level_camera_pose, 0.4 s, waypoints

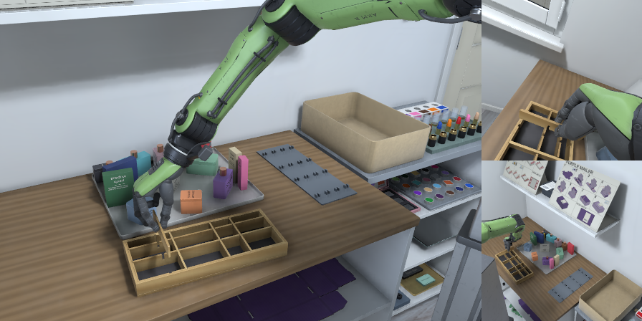R -160 558 741, 9 98 -17, -96 4 -29, 1, tips 13 38 125, 22 53 125, 4 55 127, -10 40 66. Base. Camera 662, 1 48 88, 100 -2 0
R460640435509598483404504471001t500500500i500500500m500500500r500500500 B500500500

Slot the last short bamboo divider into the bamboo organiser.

R460649435509598483404504471001t500505499i500498499m500498499
